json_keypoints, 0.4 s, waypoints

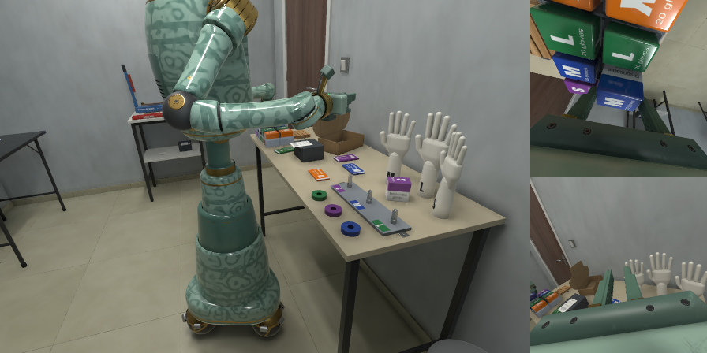R 286 -416 377, 94 33 1, 33 -94 1, 20. L 413 422 122, 10 50 -86, -98 18 -1, 72. Base. Camera -279 -1062 525, 37 82 -43, 90 -43 -5
{"right": {"points": [172.5, -455.4, 376.3, 279.3, -397.2, 377.0, 292.3, -434.6, 377.5]}, "left": {"points": [400.9, 362.4, 225.7, 367.7, 430.6, 122.0, 458.0, 413.8, 122.7]}, "base": [0.0, 0.0, 0.000]}

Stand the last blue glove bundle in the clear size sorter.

{"right": {"points": [172.4, -455.4, 376.4, 279.2, -397.2, 377.1, 292.2, -434.6, 377.6]}, "left": {"points": [401.2, 362.4, 185.0, 369.2, 430.2, 81.0, 458.0, 413.6, 82.1]}, "base": [-0.1, 0.2, 0.000]}
